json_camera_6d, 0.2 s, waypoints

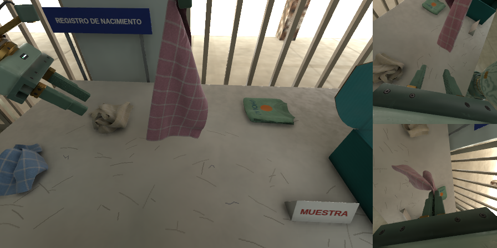R -2 -196 266, 11 30 95, 4 -95 30, 2. L -217 -46 359, 61 46 65, 30 62 -72, 43. Base. Head 3 42. Camera 426, 0 -74 -67
{"right": {"position": [-0.002, -0.196, 0.266], "rotation": [-0.993, -0.009, 0.119, 0.045, -0.953, 0.301], "gripper": 0.002}, "left": {"position": [-0.217, -0.046, 0.359], "rotation": [0.730, -0.639, -0.241, 0.302, 0.619, -0.725], "gripper": 0.043}, "base": [0.000, 0.000, 0.000], "head": [0.052, 0.734]}

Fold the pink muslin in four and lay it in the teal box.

{"right": {"position": [-0.002, -0.196, 0.266], "rotation": [-0.993, -0.009, 0.119, 0.045, -0.953, 0.300], "gripper": 0.000}, "left": {"position": [-0.203, -0.024, 0.353], "rotation": [0.671, -0.687, -0.278, 0.338, 0.617, -0.710], "gripper": 0.043}, "base": [0.000, 0.000, 0.000], "head": [0.052, 0.733]}
